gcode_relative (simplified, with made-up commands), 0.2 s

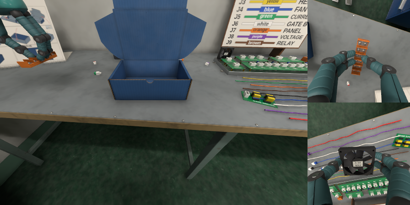R 406 -542 929, 9 -4 -100, 29 96 -1, 75, tips 0 -49 146, 12 43 147, -12 43 146. L 502 340 929, 0 1 -100, -15 99 1, 13, tips 0 15 144, 12 -15 146, -12 -15 146. Base. Head 0 42. Camera 191 0 1024, 74 0 -67, 0 -100 0

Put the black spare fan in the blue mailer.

T1 G91 G1 X0.0 Y0.0 Z0.0 A0.0 B0.0 C0.0 S60.2
T2 G91 G1 X0.0 Y0.0 Z0.0 A0.0 B0.0 C0.0 S0.0
